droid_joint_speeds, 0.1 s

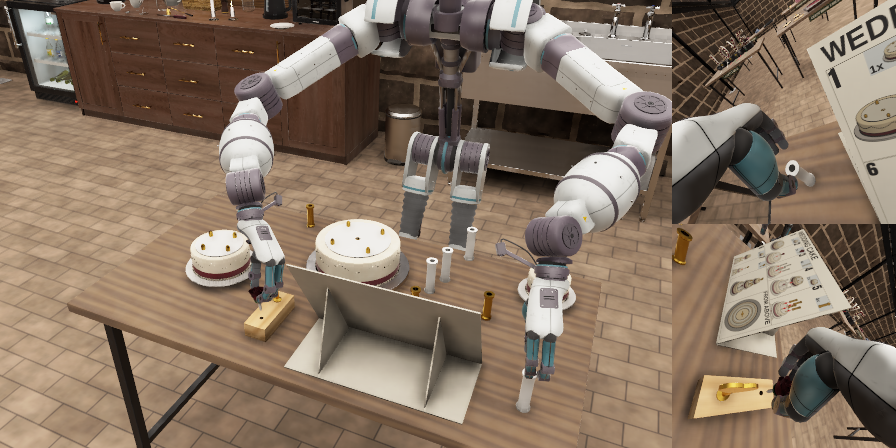R joints 73 36 -73 70 77 -42 -38, 864 -181 884, 24 -13 -96, 50 87 1, 36, tips 21 29 153, 30 85 154, 6 86 155. L joints 78 52 -82 72 50 -49 52, 847 456 900, -1 0 -100, -96 -28 0, 49, tips 22 -23 153, 30 -93 155, 6 -93 154. Torso joints 550. Base. Camera 1826 502 1750, -77 -38 -51, -44 90 -1

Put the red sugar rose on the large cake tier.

[0.20, 0.17, 0.02, 0.38, -0.06, -0.24, 0.30, 0.82, 0.000, 0.000, 0.000, 0.000, 0.000, 0.000, 0.000, 0.000, 0.000, 0.00, 0.00, 0.00, 0.01, 0.00, 0.00, 0.00, 0.59, 0.000, 0.000, 0.000, 0.000, 0.000, 0.000, 0.000, 0.000, 0.000, 0.000, 0.000, 0.000, 0.00]
